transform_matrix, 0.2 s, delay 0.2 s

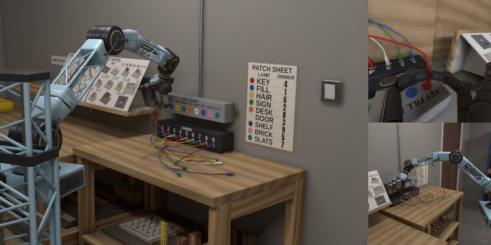R 986 -22 185, 37 38 -85, 38 77 51, 4, tips 0 -15 157, 30 126 155, 0 11 160, -30 124 158. Base. Camera -1297 -1089 573, 91 37 -19, 38 -93 1
matrix: -0.847 0.381 0.370 0.986 0.512 0.771 0.378 -0.022 -0.141 0.510 -0.849 0.185; gripper: 0.004; thumb: 0.000 -0.015 0.157; index: 0.030 0.126 0.155; middle: 0.000 0.011 0.160; ring: -0.030 0.124 0.158
base: 0.000 0.000 0.000

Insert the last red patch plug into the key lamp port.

matrix: -0.851 0.381 0.360 0.990 0.508 0.769 0.387 -0.025 -0.130 0.513 -0.849 0.182; gripper: 0.000; thumb: 0.000 0.008 0.141; index: 0.030 0.127 0.155; middle: 0.000 -0.025 0.131; ring: -0.030 0.126 0.156
